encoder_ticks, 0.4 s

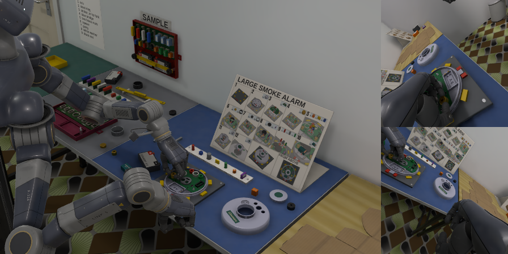R joints 93 59 -68 101 75 -80 -22, 423 -413 115, 0 0 -100, 94 34 0, 11, tips 17 28 106, 17 65 108, 6 43 74, -10 40 66, -21 39 60. L joints 13 43 -61 85 43 -67 -8, 490 -69 19, 2 -3 -100, -51 86 -3, 5, tips 18 -33 106, 18 -62 107, 6 -44 71, -10 -40 62, -21 -39 56. Torso joints 552. Base. Camera 209 -1402 1070, 21 82 -53, 97 -25 -1
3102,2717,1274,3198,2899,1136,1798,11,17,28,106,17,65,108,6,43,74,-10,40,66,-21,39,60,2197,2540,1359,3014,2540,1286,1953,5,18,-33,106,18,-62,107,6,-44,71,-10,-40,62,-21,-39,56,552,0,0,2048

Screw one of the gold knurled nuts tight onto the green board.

3101,2717,1274,3196,2900,1136,1797,11,17,28,106,17,64,107,6,44,74,-10,40,66,-21,39,60,2090,2702,1404,2692,2971,1129,1263,0,18,-42,102,20,-52,103,6,-44,66,-10,-40,58,-21,-40,53,552,0,0,2048
